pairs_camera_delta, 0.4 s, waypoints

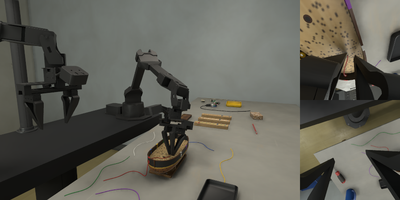R -242 56 533, 0 99 16, 55 -14 82, 66. L 68 166 678, -17 98 -14, 44 -6 -90, 16. Camera 355, -1 -98 -19

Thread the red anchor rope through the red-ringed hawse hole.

R: position x=+0 y=+0 z=+0 rotation rx=+0.0 ry=-0.1 rz=-0.1 | L: position x=-1 y=-28 z=+6 rotation rx=+1.1 ry=+0.3 rz=+0.0 grip=+12
